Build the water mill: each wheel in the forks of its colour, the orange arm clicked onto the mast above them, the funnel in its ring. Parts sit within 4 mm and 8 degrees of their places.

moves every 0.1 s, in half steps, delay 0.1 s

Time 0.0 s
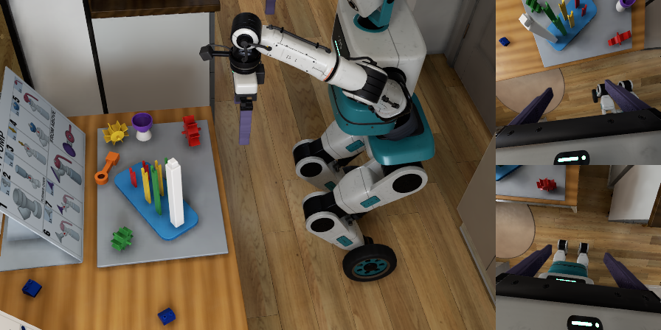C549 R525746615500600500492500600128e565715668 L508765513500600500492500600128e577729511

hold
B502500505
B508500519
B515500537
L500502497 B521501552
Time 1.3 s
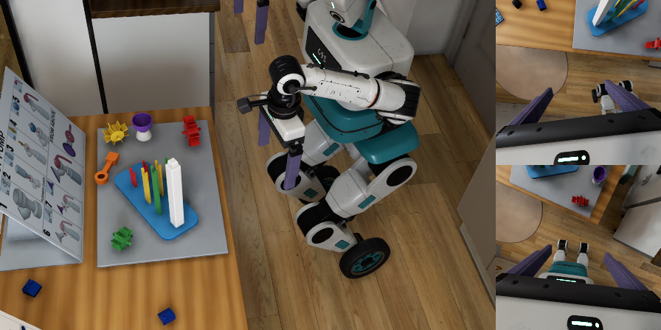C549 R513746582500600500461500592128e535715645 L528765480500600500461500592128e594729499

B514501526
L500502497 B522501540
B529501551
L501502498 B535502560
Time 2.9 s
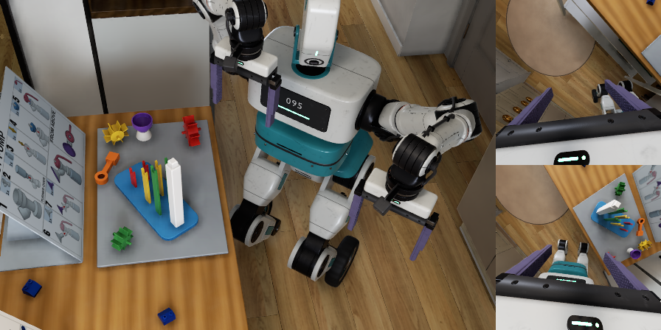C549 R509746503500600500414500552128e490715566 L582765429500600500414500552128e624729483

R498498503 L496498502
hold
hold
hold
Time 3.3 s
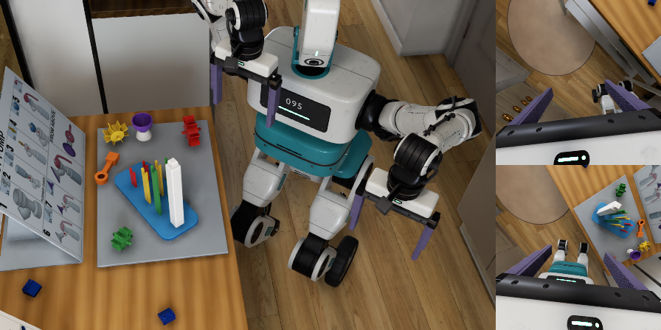C549 R509746502500600500414500551128e489715565 L582765429500600500414500551128e624729483

R494512511500498500460 L500500500
R488526523501494498460e451504519
R475544541504488498460e417514525
R465562554505482496500
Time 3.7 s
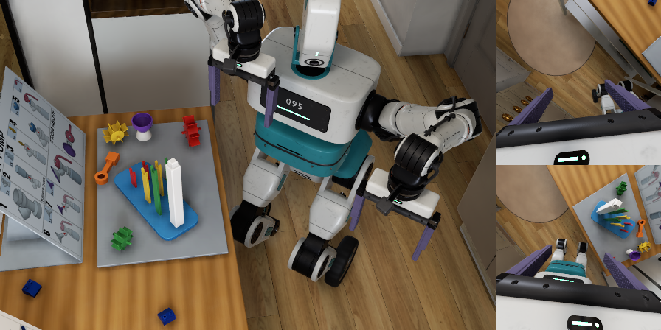C549 R508749504500600500413500549128e485715567 L583765429500600500414500551128e624729483

R461574566508474496461
R461578570511468496500
R461578570512466497500
R459578572512464497500e435534541
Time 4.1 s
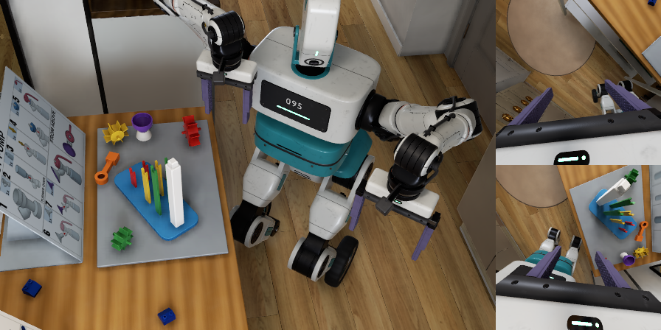C549 R500764518502600506405500532084e465720577 L582765429500600500414500551128e624729483

R459578572514462498500
R458576571513460500500
R457576568513462500500e455536537
R459576569514464501500e461534539
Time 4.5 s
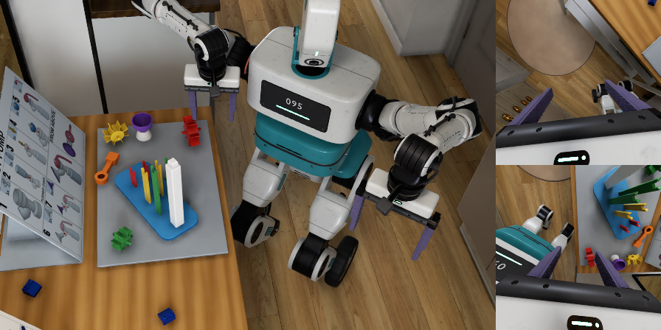C549 R490783535500599516400500500083e450729585 L582765429500600500414500551128e624729483

R458578571513464502500e459542535
R457580568510468503500e458548536
R460576565509472502500e463548540
R463570560508478503500
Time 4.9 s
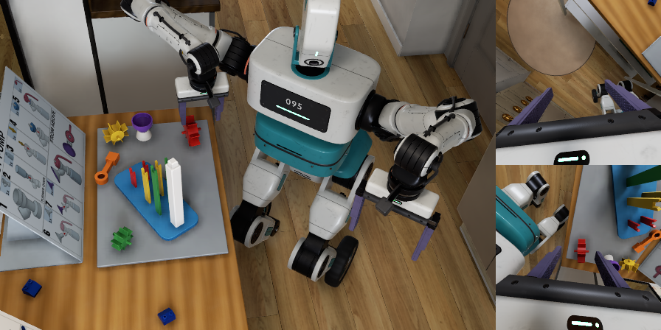C549 R480801550494597524403500475083e442738594 L582765429500600500414500551128e624729483

R474554543506486502500
R485536524503492502500
R494516511
R499504504500500500500
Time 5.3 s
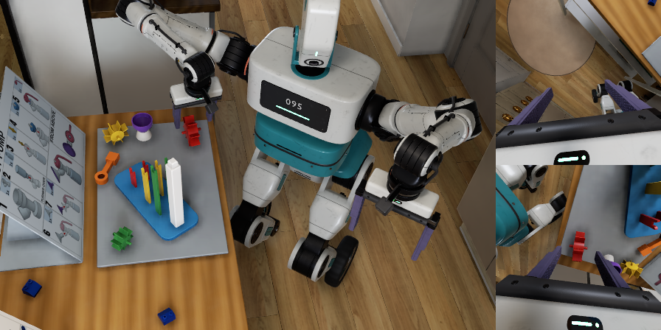C549 R475811558490596526406500465083e436746600 L582765429500600500414500551128e624729483

R500500500
hold
R500504500
R498522506
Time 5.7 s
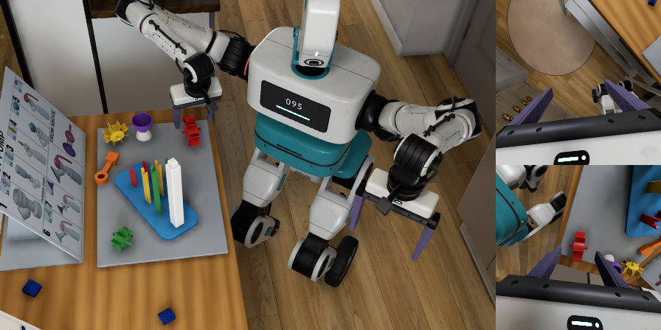C549 R475811558491596526406500466083e436746601 L582765429500600500414500551128e624729483

R496542509
R495556514
R494562515e488524509
R495550514
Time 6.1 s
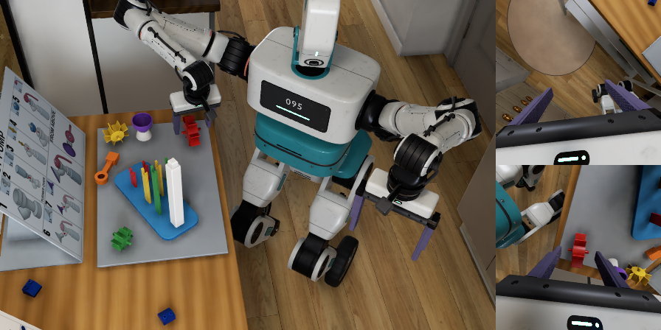C549 R475821561490596526406500466083e434750601 L582765429500600500414500551128e624729483

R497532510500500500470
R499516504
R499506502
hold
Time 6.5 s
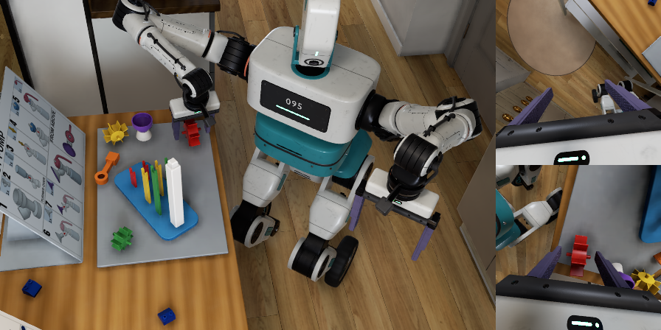C549 R474827562490596526406500466074e433754602 L582765429500600500414500551128e624729483

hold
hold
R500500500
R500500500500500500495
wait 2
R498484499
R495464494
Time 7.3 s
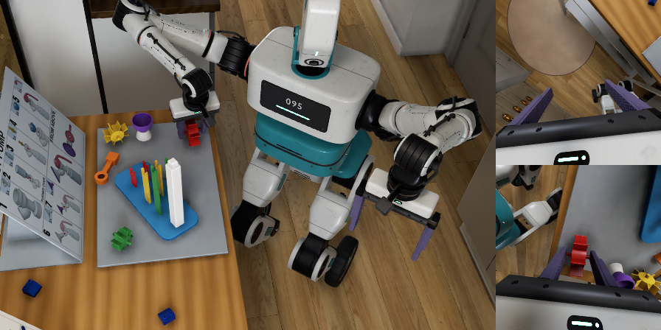C549 R474827562491596526406500466056e433754602 L582765429500600500414500551128e624729483

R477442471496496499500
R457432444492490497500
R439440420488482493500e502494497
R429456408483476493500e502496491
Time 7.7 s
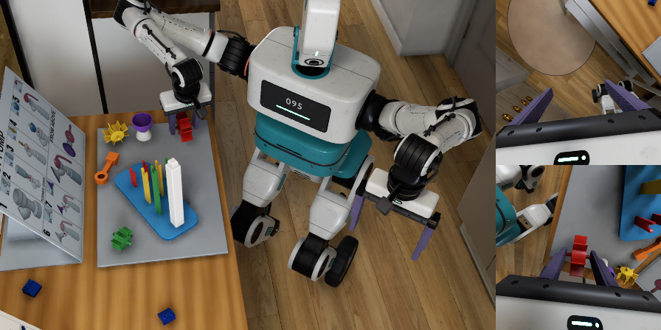C549 R467814554492597522408501461057e433752603 L582765429500600500414500551128e624729483

R425466400480474493500e498502486
R424474397479474492500e497506478
R425482400482476491500e497504470
R429488408483480493500e499502464
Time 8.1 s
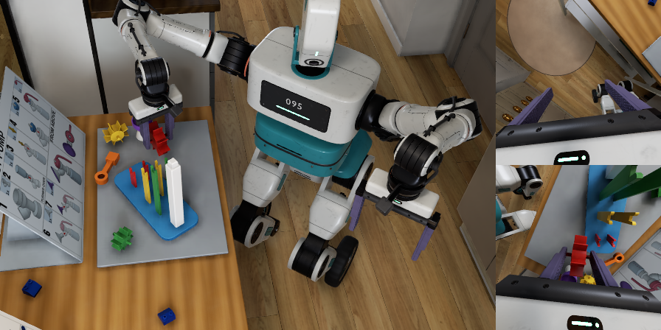C549 R453808535496600509416502446056e433752600 L583765429500600500414500551128e624729483

R447498431488486496500
R468506456493492500500
R485506479
hold
